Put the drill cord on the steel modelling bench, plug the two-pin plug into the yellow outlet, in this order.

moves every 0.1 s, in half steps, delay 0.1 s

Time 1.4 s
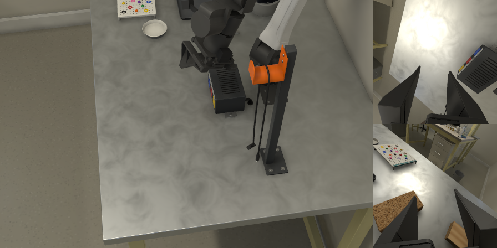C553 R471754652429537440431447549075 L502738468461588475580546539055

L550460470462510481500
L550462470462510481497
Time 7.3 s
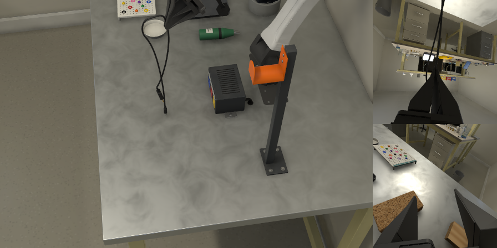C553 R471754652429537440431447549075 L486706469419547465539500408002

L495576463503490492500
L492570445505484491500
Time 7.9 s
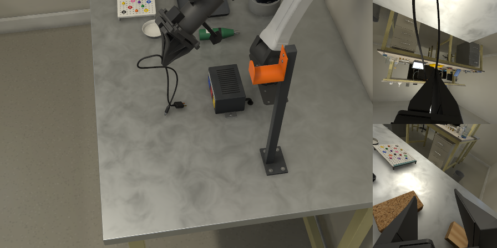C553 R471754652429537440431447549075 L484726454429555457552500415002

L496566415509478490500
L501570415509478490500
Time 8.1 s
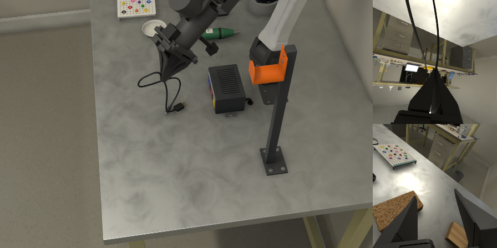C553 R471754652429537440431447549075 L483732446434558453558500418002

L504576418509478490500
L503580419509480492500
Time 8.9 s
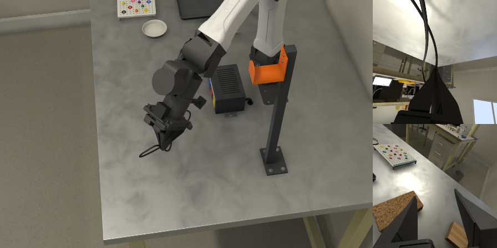C553 R471754652429537440431447549075 L483762416453571447574500433002

L496578439508490494500
L498574449508490492500
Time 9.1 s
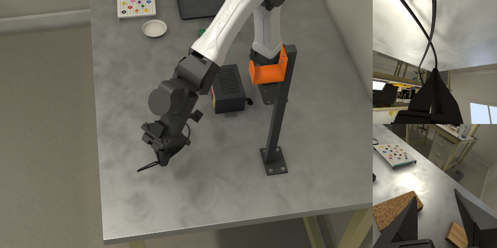C553 R471754652429537440431447549075 L482769410456573447577500436002

L498564460508492492500
L498542475
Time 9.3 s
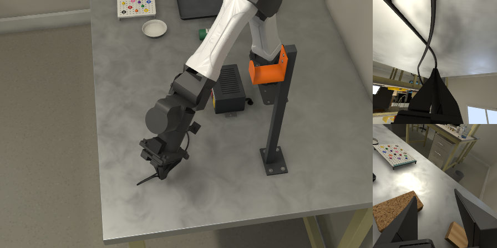C553 R471754652429537440431447549075 L482776406459575448578500438002

L501520487
hold
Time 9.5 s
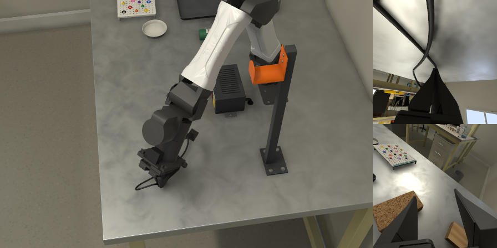C553 R471754652429537440431447549075 L481777404459575448579500438002

hold
hold
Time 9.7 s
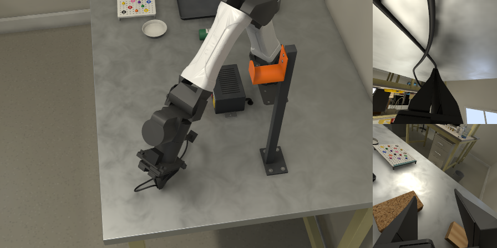C553 R471754652429537440431447549075 L481777404459575448579500438002

hold
hold
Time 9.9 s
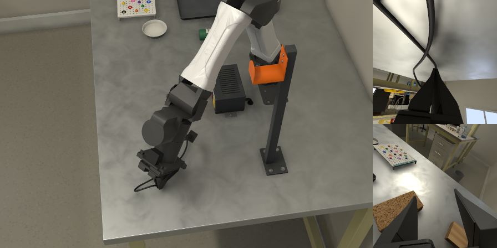C553 R471754652429537440431447549075 L481777404459575448579500438002

hold
hold
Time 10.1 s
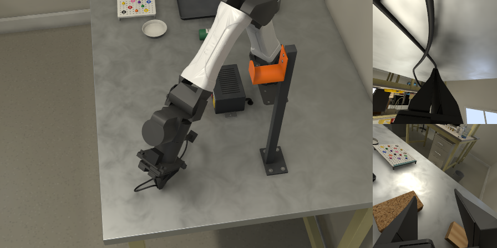C553 R471754652429537440431447549075 L481777404459575448579500438002

hold
hold
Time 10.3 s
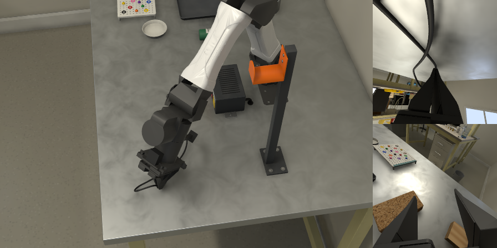C553 R471754652429537440431447549075 L481777404459575448579500438002

hold
hold
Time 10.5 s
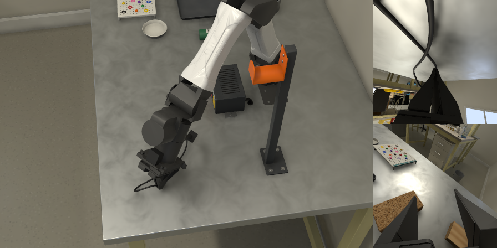C553 R471754652429537440431447549075 L481777404459575448579500438002

hold
hold
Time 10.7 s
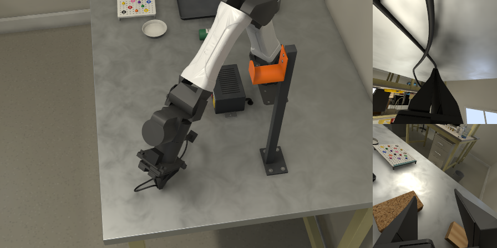C553 R471754652429537440431447549075 L481777404459575448579500438002

hold
hold
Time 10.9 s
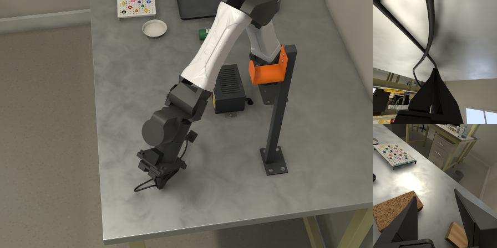C553 R471754652429537440431447549075 L481777404459575448579500438002

hold
hold
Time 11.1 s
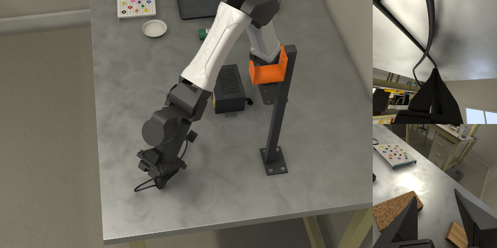C553 R471754652429537440431447549075 L481777404459575448579500438002

hold
hold
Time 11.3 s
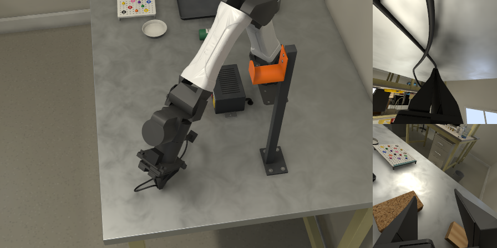C553 R471754652429537440431447549075 L481777404459575448579500438002

hold
hold
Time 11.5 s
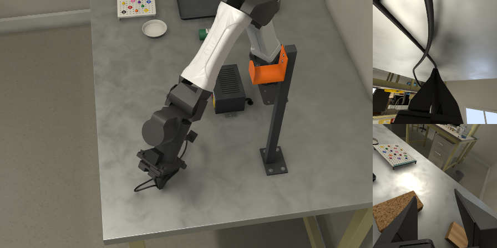C553 R471754652429537440431447549075 L481777404459575448579500438002

hold
L507520501506498498529
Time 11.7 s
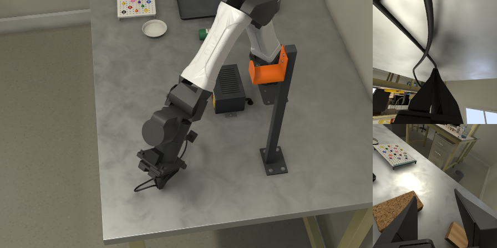C553 R471754652429537440431447549075 L481777404459575448579500438002

hold
L505516502
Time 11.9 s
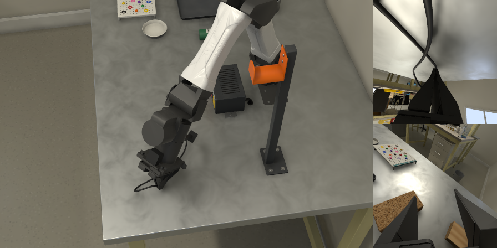C553 R471754652429537440431447549075 L482777403460575448579500439020

L498516510504502498500
hold
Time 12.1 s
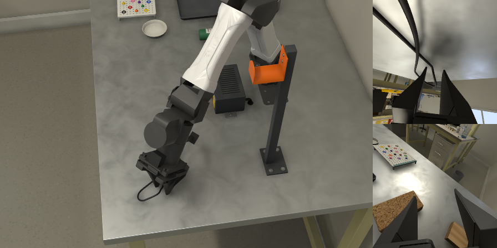C553 R471754652429537440431447549075 L482777403460575447580499439031

L499518507
hold
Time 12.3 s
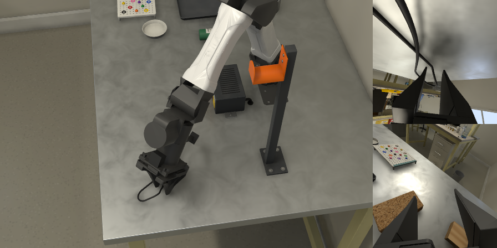C553 R471754652429537440431447549075 L482777403460575447580499439031

hold
hold
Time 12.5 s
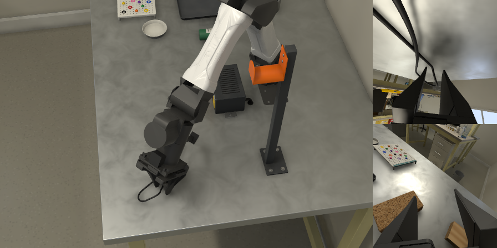C553 R471754652429537440431447549075 L482777403460575447580499439031

hold
hold
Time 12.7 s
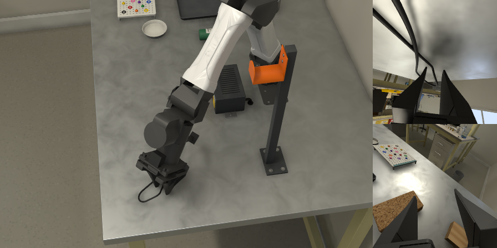C553 R471754652429537440431447549075 L482777403460575447580499439031

L506488519510502493500
L514460533517502489500
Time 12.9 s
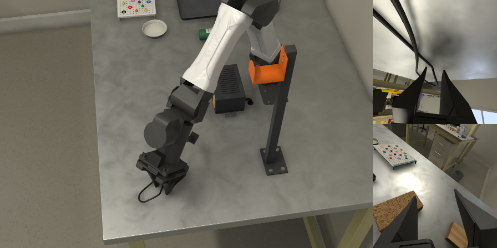C553 R471754652429537440431447549075 L482777403460575447580499439031

L519444544523504488500
L517440545525506492497
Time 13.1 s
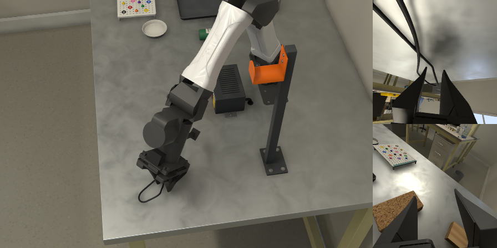C553 R471754652429537440431447549075 L484774406465581453579500439031

L513454551527510497500
L512474558530514500500
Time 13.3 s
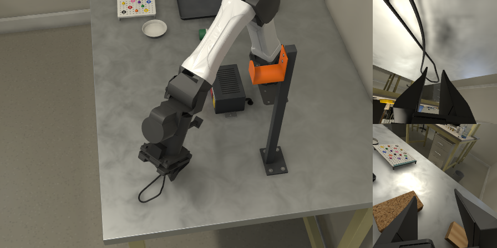C553 R471754652429537440431447549075 L486771410466585459579502438028

L515494565535514500500
L517500567535516500500
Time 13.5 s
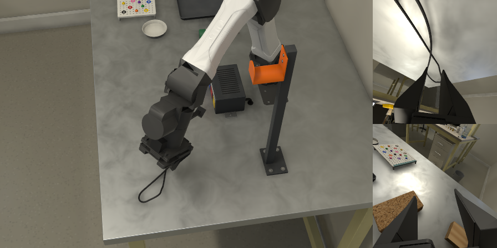C553 R471754652429537440431447549075 L487769417465590473575510435028

L515502567535516500500
L515504567536516502497
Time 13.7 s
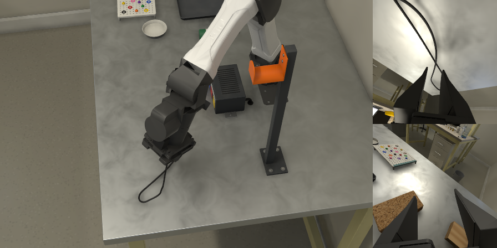C553 R471754652429537440431447549075 L489769423464592485572517433028

L513508566538516502500
L513512566538516502500
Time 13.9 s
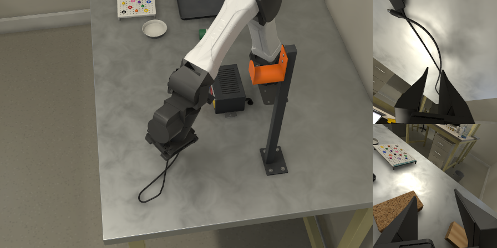C553 R471754652429537440431447549075 L490769428464593495569523432025

L515512567539516499500
L518510568539516499497
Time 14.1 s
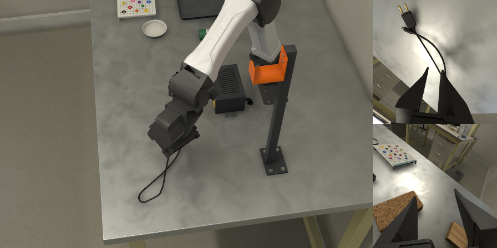C553 R471754652429537440431447549075 L492771436464593511565534432025

L517510567539516501500
L516512563539516501500
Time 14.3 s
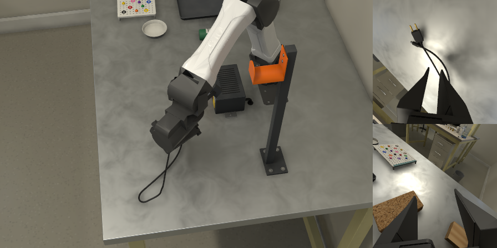C553 R471754652429537440431447549075 L494772443466591525562542433022

L516512565539516501500
L516510565537516500500
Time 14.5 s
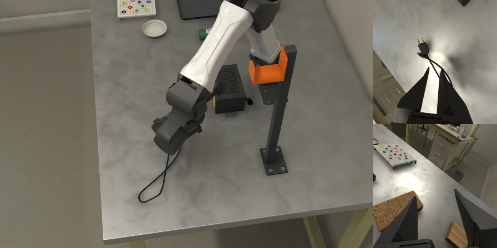C553 R471754652429537440431447549075 L495772447467588535559548435022

L512504545524510501500
L506502524
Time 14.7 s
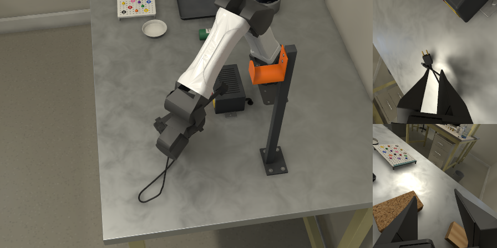C553 R471754652429537440431447549075 L497773453469583546556555438022

hold
hold
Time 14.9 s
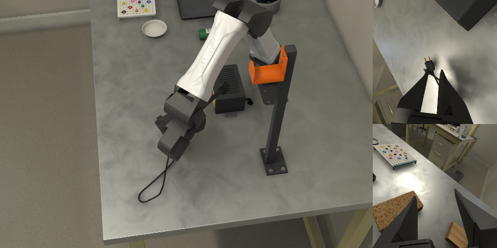C553 R471754652429537440431447549075 L497773456470581550555558439022

L494504507508490492500
L491506508513480486503
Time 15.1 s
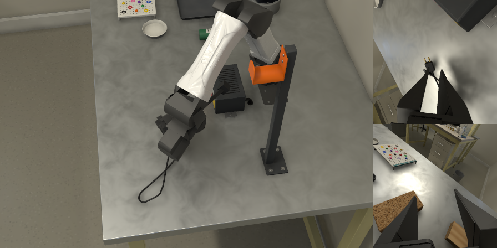C553 R471754652429537440431447549075 L497773456470581550555558440022

L485508506517472480500
L484508504517470480500
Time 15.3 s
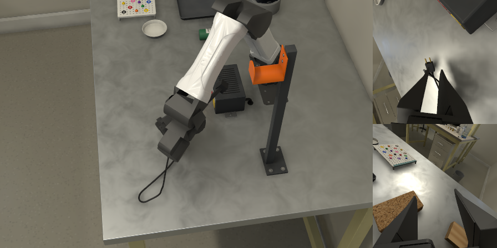C553 R471754652429537440431447549075 L497774457471580552563557447025

L484508504517470480500
L485506506517472478504
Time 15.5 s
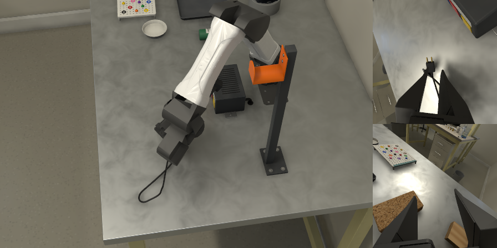C553 R471754652429537440431447549075 L496775457471579553572555457025

L484506504517470478500
L487506501516470480500
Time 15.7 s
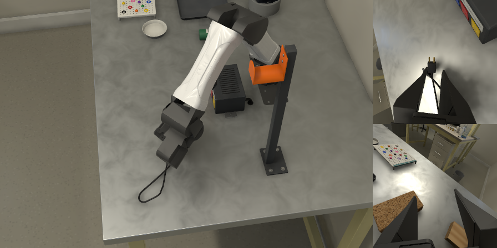C553 R471754652429537440431447549075 L494776457472579555579552467029

L491504504512482486500
hold
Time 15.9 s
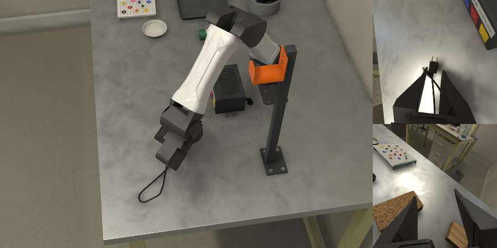C553 R471754652429537440431447549075 L493776458472578556585548476029

L497500499502496499500
hold
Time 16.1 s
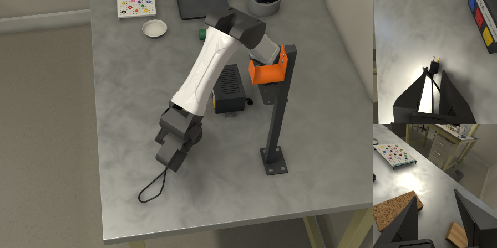C553 R471754652429537440431447549075 L493776458472578556586547478029

hold
L494512507503500497500
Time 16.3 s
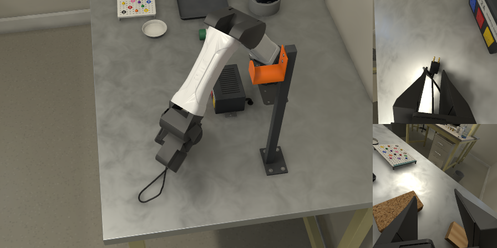C553 R471754652429537440431447549075 L493776458472578556586547479029

L490522513505502496496
L490524513
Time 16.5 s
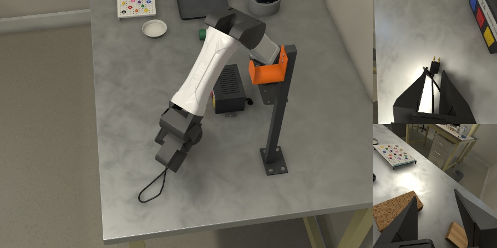C553 R471754652429537440431447549075 L492777458472578557586546479028

L492520512
L494514511502500499500
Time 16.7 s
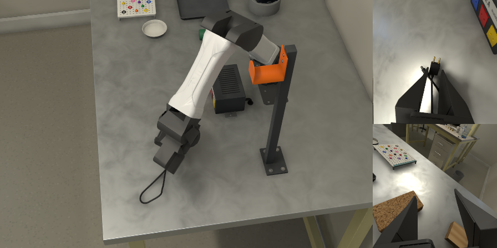C553 R471754652429537440431447549075 L492779459473577558586546479025

hold
hold
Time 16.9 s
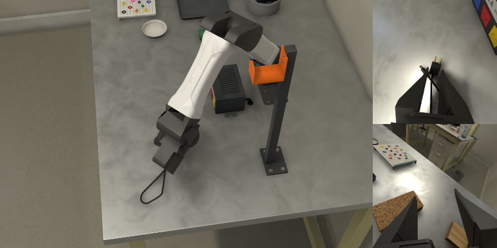C553 R471754652429537440431447549075 L491779459473577558587545480025

L497514508500502500475
hold
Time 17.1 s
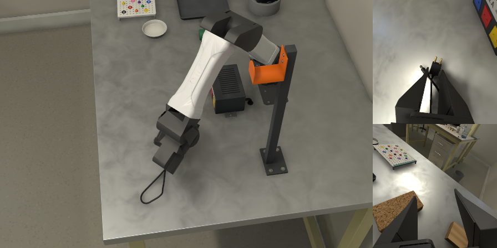C553 R471754652429537440431447549075 L491779459473577558587545480025

hold
hold
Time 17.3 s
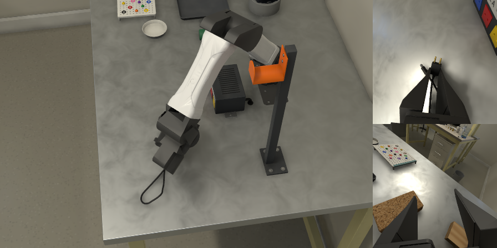C553 R471754652429537440431447549075 L491779459473577558587545480017

hold
hold
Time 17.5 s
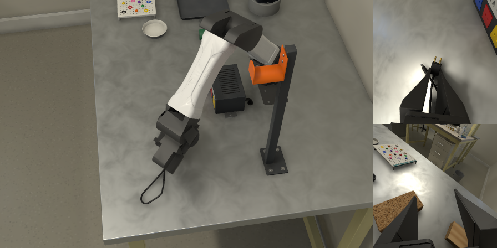C553 R471754652429537440431447549075 L491779459473577558587546480017

L504502509496516500500
L511492511492530497500
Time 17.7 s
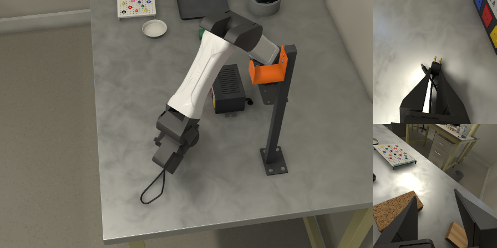C553 R471754652429537440431447549075 L491779459473577558587546479017

L515486509488540497500
L515484505486540497500
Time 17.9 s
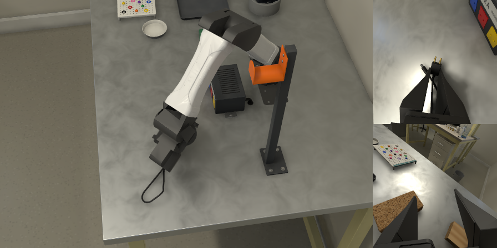C553 R471754652429537440431447549075 L492778461481579558584544468017

L516490506487540499500
L515492511488542497500
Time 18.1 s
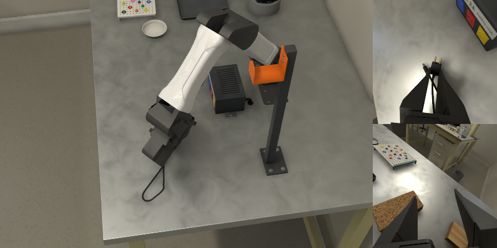C553 R471754652429537440431447549075 L494777461488582556580542456017

L514494512486542497500
L513494510487540499500
